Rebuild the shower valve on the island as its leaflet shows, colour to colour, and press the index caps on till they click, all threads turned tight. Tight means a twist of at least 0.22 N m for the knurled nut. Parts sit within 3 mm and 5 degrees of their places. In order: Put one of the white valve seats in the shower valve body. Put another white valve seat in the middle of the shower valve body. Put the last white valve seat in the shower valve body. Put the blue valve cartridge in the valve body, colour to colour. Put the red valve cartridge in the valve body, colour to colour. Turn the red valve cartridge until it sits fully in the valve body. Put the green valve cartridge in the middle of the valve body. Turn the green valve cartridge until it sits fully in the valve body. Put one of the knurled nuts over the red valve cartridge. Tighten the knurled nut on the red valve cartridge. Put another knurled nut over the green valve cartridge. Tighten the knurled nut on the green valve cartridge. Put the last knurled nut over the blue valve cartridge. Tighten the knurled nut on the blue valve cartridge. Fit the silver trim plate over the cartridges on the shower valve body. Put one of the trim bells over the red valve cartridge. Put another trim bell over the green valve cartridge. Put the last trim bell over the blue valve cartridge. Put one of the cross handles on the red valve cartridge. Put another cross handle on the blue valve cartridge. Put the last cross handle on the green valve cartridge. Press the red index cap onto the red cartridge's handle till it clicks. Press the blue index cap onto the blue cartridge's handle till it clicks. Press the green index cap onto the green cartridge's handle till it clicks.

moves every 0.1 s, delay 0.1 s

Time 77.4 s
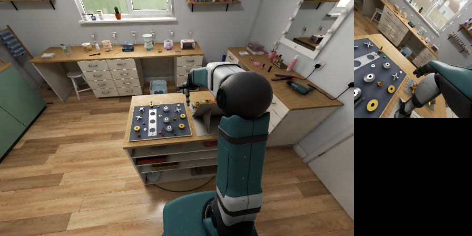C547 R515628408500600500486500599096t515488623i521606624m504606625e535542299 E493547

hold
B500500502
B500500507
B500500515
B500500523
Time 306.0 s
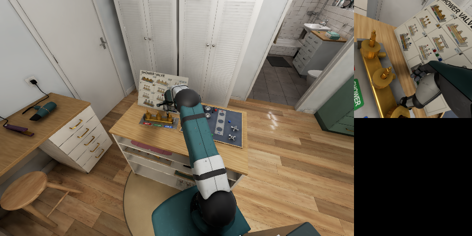C546 R481678437503599489474511596059t514514624i524587625m507587625e509580347 E479546

R512502495t497493500
R509502492t501494500
R505502490500501500500t504493500
R502502488t505493500
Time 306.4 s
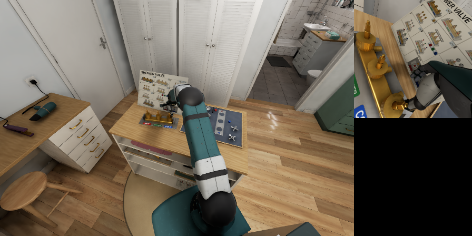C546 R487679434503599490476511596063t509510624i524587625m507587625e511576346 E479546

R499502488500500500500t506493500
R494502488500499500500t508494501
R490502490500498500500t509496501
R487502493500498500500t508500501
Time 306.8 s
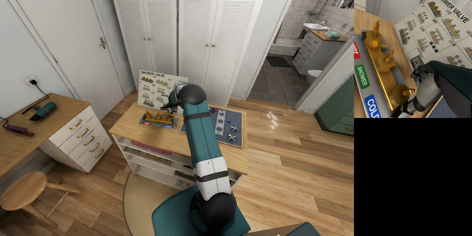C546 R486679428503599490475510596071t512502624i524587625m507587625e511572343 E479546

R485502497499498500500t506503500
R484501502499498500500t503504500
R485501506500498500500t501504500
R487502510t499505500
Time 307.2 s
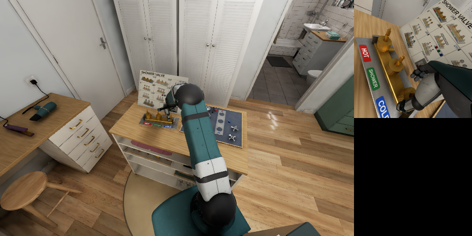C546 R480679427503599490471511595070t520502624i524587625m507587625e508573343 E479546

R489502513t498505500
R492502515t496506500
R495502517t495507500
R500502518t493507500
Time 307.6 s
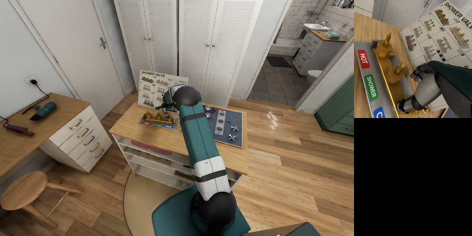C546 R477679431503599490471511595069t521503624i524587625m507587625e507577345 E479546

R505502517500501500500t492506500
R510502514500502500500t489504500
R513503510500502500500t489500500
R514503504500502499500t491497500
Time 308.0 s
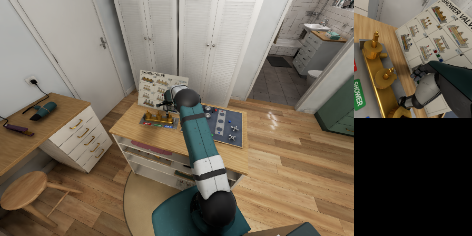C546 R481679437503599489474511596060t516513624i524587625m507587625e509581347 E479546

R514502498500502499500t495495500
R515502495500502500500t497494500
R514502493500502500500t501494500
R509502487t504497500
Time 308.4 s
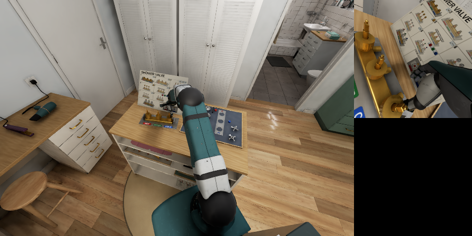C546 R488679435503599489477511597064t510508624i524587625m507587625e512577346 E479546

R501502481t505499500
R491501479500498500500
R485501482500497500500
R488502491
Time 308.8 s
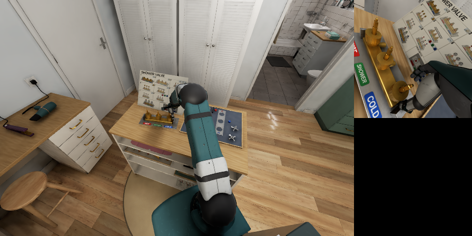C546 R487679427503599490476510596066t514507624i524587625m507587625e511571342 E479546

R494502498
hold
hold
hold
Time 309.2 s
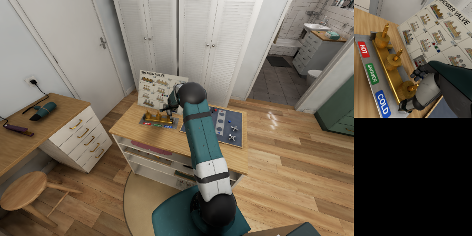C546 R486679425503599490475510596066t515507624i524587625m507587625e511570342 E479546

hold
R497502501498495496500t500505500i500495500m500495500
R495502500497489493500
R494501498496483490500i500495500m500495500
R494501497495479489500t500504500i500496500m500496500
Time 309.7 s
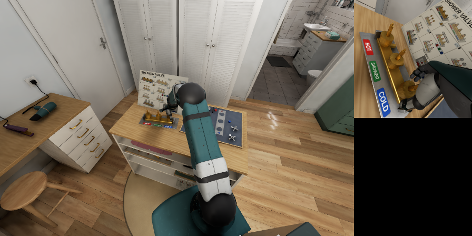C546 R485679424511599488465515592058t515510624i524583625m507583625e510572342 E479546

R495501498496482490500i500499500m500499500
R496502499497487493500t501507500i500497500m500497500
R497502500498492496500t500501500i500499500m500499500
Rt500506500i500495500m500496500
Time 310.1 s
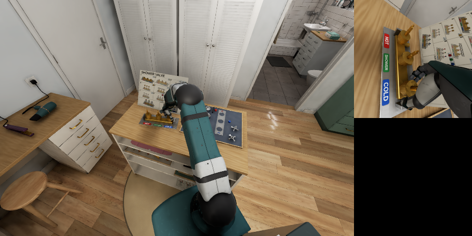C546 R485679422526596487446526580050t515515624i524580625m507580625e508573343 E479546

Rt500498500i500499500m500499500
hold
Rt500497500i500502500m500501500
hold
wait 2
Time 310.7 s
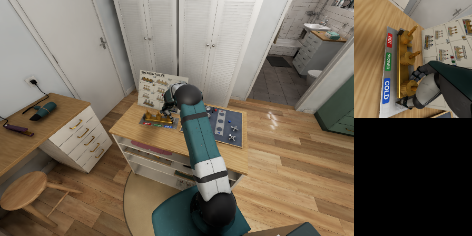C546 R485679422527595487445526580050t515514624i524580625m507579625e508573343 E479546

hold
Rt500492500i500508500m500508500
hold
hold
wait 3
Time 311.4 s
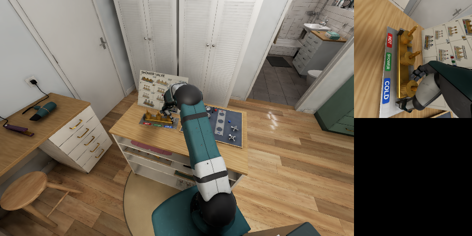C546 R485679422527595487445526580065t515507625i524587625m507587625e508573343 E479546

R499502503500503501500
R500502505502508504500
R502501507503514507500
R504501509504520510500
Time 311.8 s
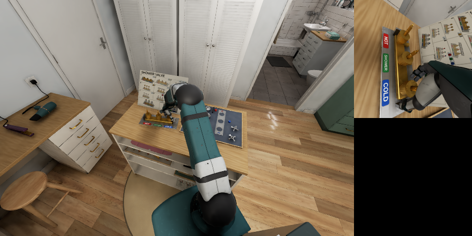C546 R485679423520597487454521586066t515507625i524587625m507587625e509572343 E479546

R504501509505521511500
R503501508504517509500
R497501506503509506500
R488502504
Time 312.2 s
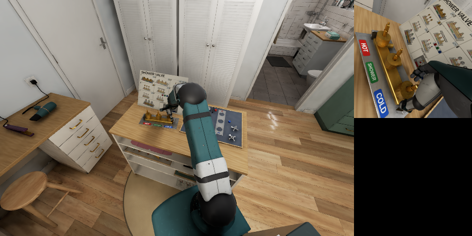C546 R486679426503599489474511596066t515506624i524587625m507587625e511571342 E479546

R483502504500499500500
R483502506500498500500
R485502508500498500500
R487502511500498500500t502506500
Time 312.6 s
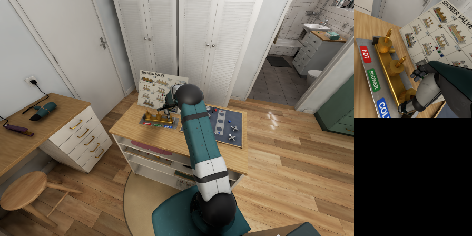C546 R480679427503599490472511595072t515500624i524587625m507587625e508573343 E479546

R489501514t501508500
R492501516t499510500
R496502517t496510500
R500502518500500499500t494509500
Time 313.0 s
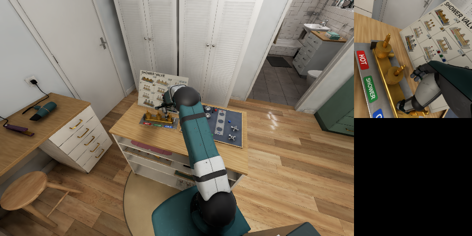C546 R477679432503599490471511595066t521506624i524587625m507587625e507577345 E479546

R505502517500501499500t493506500
R510503514500502500500t491503500
R513503510500502500500t490501500
R514503504500502499500t492498500
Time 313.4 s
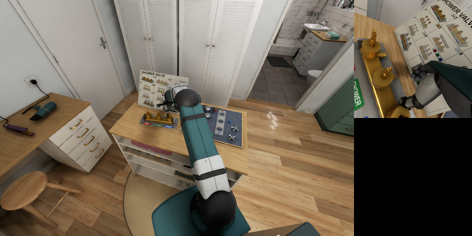C546 R481679437503599489474511596058t515514624i524587625m507587625e509581347 E479546

R513502498t494495500
R511501494500501500500t500494500
R510502491500502500500t502493500
R511502489t504492500
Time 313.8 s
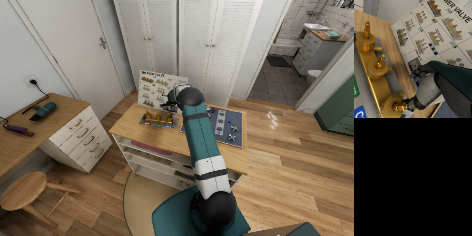C546 R487679435502599490477511597062t510510624i524587625m507587625e511577346 E479546

R508502487t505493500
R501501486
R493502486500499500500t502500500
R487502487500498500500t501502500
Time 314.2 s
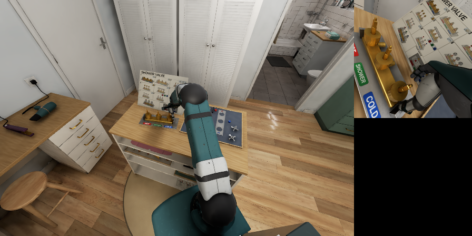C546 R488679427502599490476510597068t515505624i524587625m507587625e512572343 E479546

R487502491499498500500
R492502497
hold
hold
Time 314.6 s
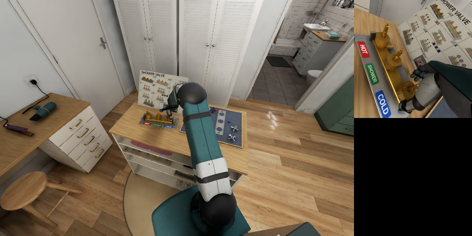C546 R486679425503599489475511596066t515506624i524587625m507587625e511571342 E479546

hold
R497501500499495496500t500506500i500495500m500495500
R496501499498489493500
R494502498496483490500t500506500i500495500m500495500
R494502497495479488500t500501500i500499500m500499500
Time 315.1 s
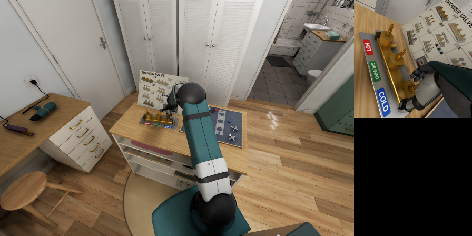C546 R485679424511599488465515592057t515511624i524583625m507583625e510571342 E479546

R495502498495481490500t500505500i500498500m500498500
R496501499496487493500t500502500i500497500m500498500
R497501500498493496500t500504500m500497500
Rt500499500i500499500m500499500
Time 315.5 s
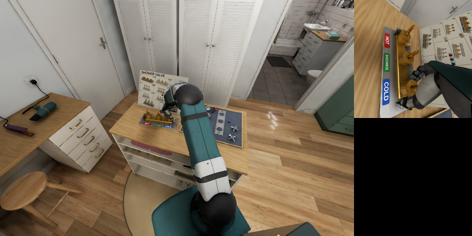C546 R485679422527595487446526580051t515514624i524580625m507580625e508573343 E479546

R498502502500500500500t499500500
Rt500499500
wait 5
Rt500505500i500495500m500495500
hold
Ri500495500m500495500
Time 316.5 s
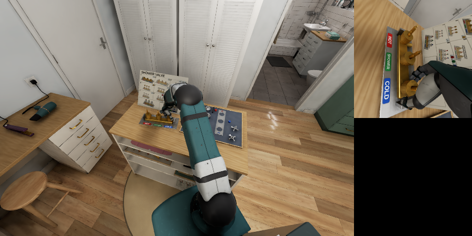C546 R485679422527595487446526580046t515516624i524577625m507577625e508573343 E479546

Rt500504500i500495500m500495500
Rt500504500i500495500m500495500
Ri500498500m500495500
Rt500501500m500499500
